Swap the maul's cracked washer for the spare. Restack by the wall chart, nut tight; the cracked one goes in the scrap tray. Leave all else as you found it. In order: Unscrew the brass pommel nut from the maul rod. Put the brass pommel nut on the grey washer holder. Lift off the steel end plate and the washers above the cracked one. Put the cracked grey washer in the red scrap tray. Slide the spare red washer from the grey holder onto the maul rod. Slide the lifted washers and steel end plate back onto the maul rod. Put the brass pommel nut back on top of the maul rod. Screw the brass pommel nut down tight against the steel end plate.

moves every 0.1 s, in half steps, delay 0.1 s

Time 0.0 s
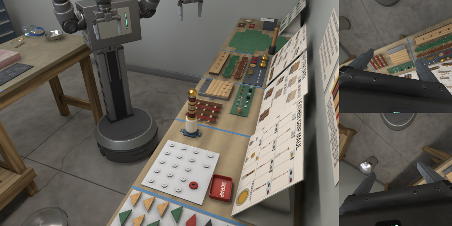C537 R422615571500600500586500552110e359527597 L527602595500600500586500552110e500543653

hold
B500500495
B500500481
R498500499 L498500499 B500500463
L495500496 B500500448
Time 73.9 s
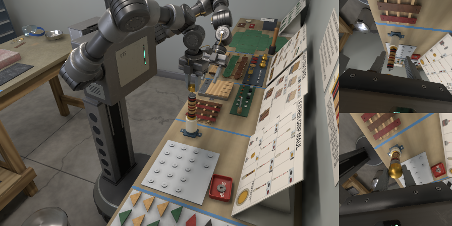C537 R523638475500600500579500439034e473548438 L543648506465577446584500446050e565582607

hold
L499500499
R500500500
R500508500
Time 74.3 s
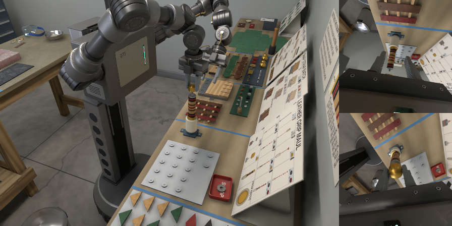C537 R523638474500600500579500439034e473548438 L543648506465577446584500446050e565582607

R499516499
R499518499
R500514500
R499510501
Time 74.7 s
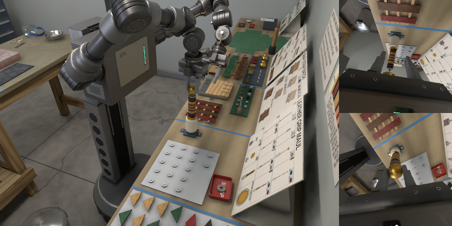C537 R523641474500600500579500439034e474550438 L543648506465577446584500446050e565582607

R499506501501508499500
R499502501500544500500e503506494
R500502500500582500500
R500502500500602500500
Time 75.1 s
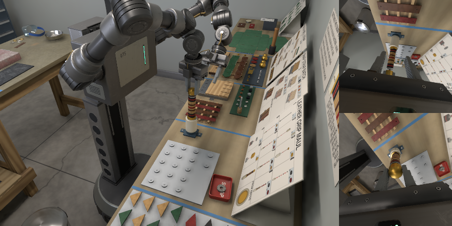C537 R523642474500600500564500423034e475552436 L543648506465577446584500446050e565582607

R500502500501606501500e508518486
R499502499501608501500
R499502499500608500500
R500502500500608500500
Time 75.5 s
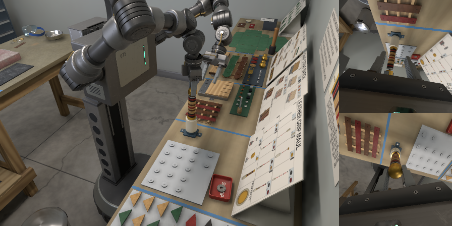C537 R523642474500600500492500400034e477555433 L543648506465577446584500446050e565582607

R500502500500608500500
R500502500500608500500e510516490
R500502500500606500500e506510494
R500502500500606500500e500498500
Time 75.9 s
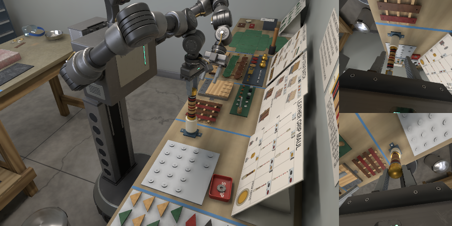C537 R523642474500600500423500436034e479559431 L543648506465577446584500446050e565582607

R500502500500606500500
R500502500500608500500e500500500
R500502500500608500500e499498501
R500502500500606500500
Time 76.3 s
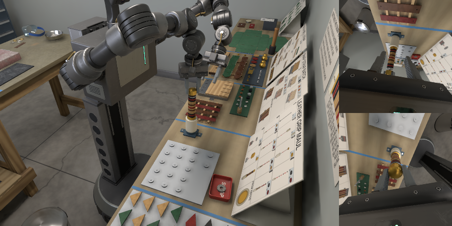C537 R523642474500600500400500509034e479558432 L543648506465577446584500446050e565582607

R499502499500608500500e501502499
R499502499500608500500e497496500
R500502500500600500500
R500498500500562500500
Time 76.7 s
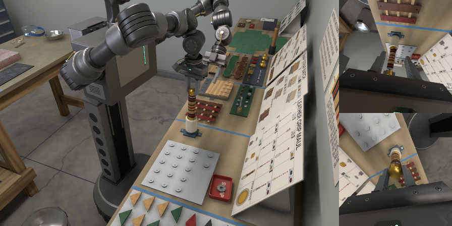C537 R523642474500600500436500577034e479559431 L543648506465577446584500446050e565582607

R500494500
R500494500500504500500
hold
hold
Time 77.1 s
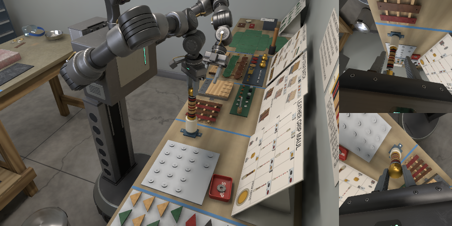C537 R523642474500600500451500587034e480559431 L544648506465577446584500446050e565582607

R497494500500500500510
R497496500500500500509
hold
hold
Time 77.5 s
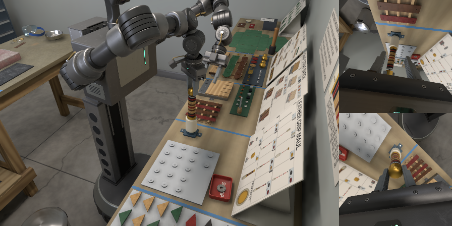C537 R523642474500600500451500587042e479559431 L543648506465577446584500446050e565582607

R500498500500492500500
R500500500500454500500e493488507
R500502500500412500500
R500500500500390500500
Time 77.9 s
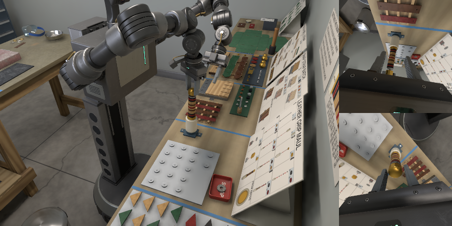C537 R523642474500600500433500574043e478557432 L543648506465577446584500446050e565582607

R499500501500386500500e489480512
R500500500500388500500
R499500499500386500500
R499500499500386500500e487482513
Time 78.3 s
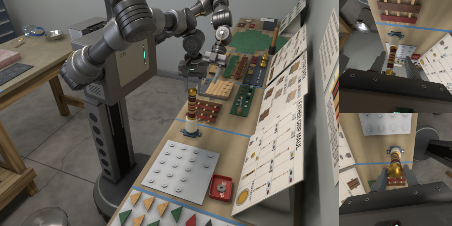C537 R523642474500600500400500500043e476554434 L543648506465577446584500446050e565582607

R500500500500386500500
R500500500500388500500
R500500500500388500500e488480516
R500500500500386500500
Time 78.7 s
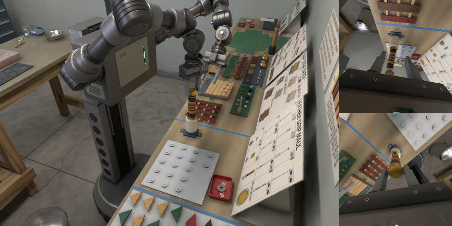C537 R523642474500600500434500425043e474550438 L543648506465577446584500446050e565582607

R500500500500388500500
R500500500501388499500e489482517
R499500499501388499500
R499500499500386500500
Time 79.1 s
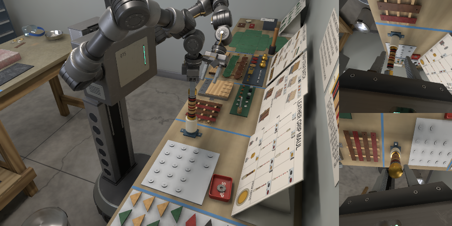C537 R523642474500600500510500401043e472546442 L543648506465577446584500446050e565582607

R499500499500386500500
R500500500500388500500e489484523
R500500500500388500500
R500500500500386500500
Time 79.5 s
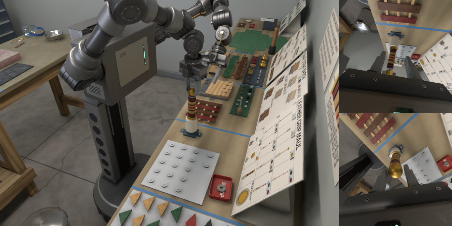C537 R523642474500600500581500441043e470543447 L543648506465577446584500446050e565582607

R499500501500386500500
R500500500500386500500e496494510
R500500500500396500500
R500500500501432501500
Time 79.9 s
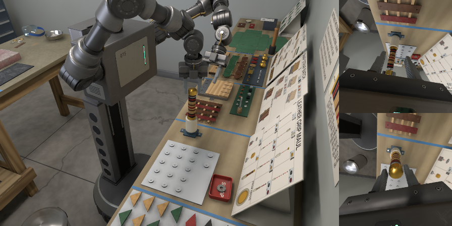C537 R523642474500600500598500520043e469541450 L543648506465577446584500446050e565582607

R499500499500474500500
R500500500500496500500
R500500500500500500460
R500500500500500500460
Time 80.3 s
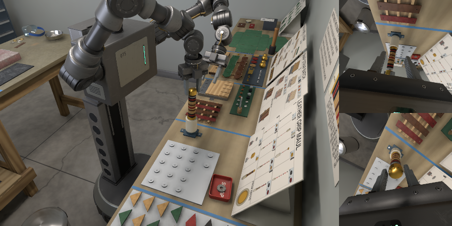C537 R523642474500600500592500540043e469541450 L543648506465577446584500446050e565582607

R499500499500500500460
R499500499500502500463
hold
R500500500500500500500
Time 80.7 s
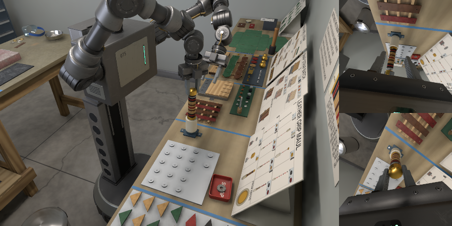C537 R523642474500600500592500539034e469541450 L543648506465577446584500446050e565582607

R500500500500508500500
R500500500500546500500
R500500500500588500500
R499500499500608500500
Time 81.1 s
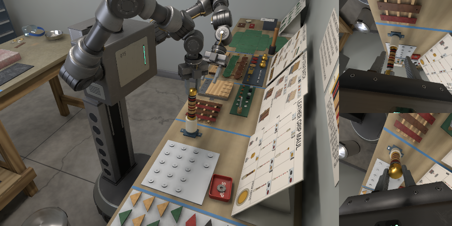C537 R523642474500600500599500517034e470542448 L543648506465577446584500446050e565582607

R499500499500612500500
R500500500500614500500e510514481
R500500500500614500500
R499500501500614500500
